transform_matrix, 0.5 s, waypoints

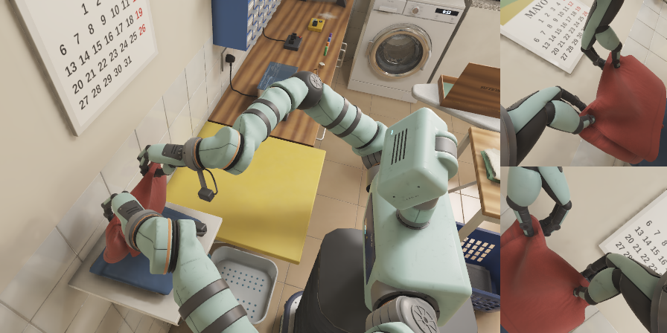R 620 50 1256, 51 -5 -86, 86 1 51, 3, tips 11 31 104, 18 45 105, 4 47 106. L 630 171 1256, 50 -11 -86, -68 56 -47, 0, tips 18 -36 103, 18 -52 105, 0 -46 105. Base. Camera 348 469 1810, 9 -65 -75, -98 -19 4
right matrix: 0.016 0.857 0.515 0.620 0.999 0.010 -0.047 0.050 -0.046 0.515 -0.856 1.256; gripper: 0.003; thumb: 0.011 0.031 0.104; index: 0.018 0.045 0.105; middle: 0.004 0.047 0.106
left matrix: -0.535 -0.684 0.496 0.630 -0.821 0.559 -0.114 0.171 -0.199 -0.468 -0.861 1.256; gripper: 0.000; thumb: 0.018 -0.036 0.103; index: 0.018 -0.052 0.105; middle: 0.000 -0.046 0.105
base: 0.000 0.000 0.000

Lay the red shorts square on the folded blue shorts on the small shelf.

right matrix: 0.014 0.854 0.520 0.693 0.999 0.011 -0.046 0.050 -0.045 0.520 -0.853 1.242; gripper: 0.000; thumb: 0.018 0.069 0.081; index: 0.015 0.020 0.090; middle: 0.004 0.030 0.096
left matrix: -0.510 -0.699 0.501 0.703 -0.839 0.533 -0.110 0.172 -0.190 -0.477 -0.858 1.242; thumb: 0.019 -0.070 0.081; index: 0.016 -0.026 0.092; middle: 0.004 -0.034 0.098
